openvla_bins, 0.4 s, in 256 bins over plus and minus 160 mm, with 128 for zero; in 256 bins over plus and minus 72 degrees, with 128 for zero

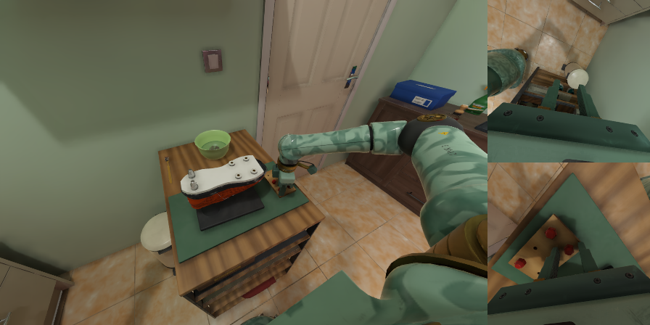R 149 104 651, 0 74 68, -8 68 -73, 36. L -547 153 266, -11 67 74, -59 -64 49, 34. Base. Head -26 43. Camera 555, 0 -74 -68

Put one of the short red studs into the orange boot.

128 128 128 128 128 128 0 128 128 128 128 128 128 78 128 128 128 128 128
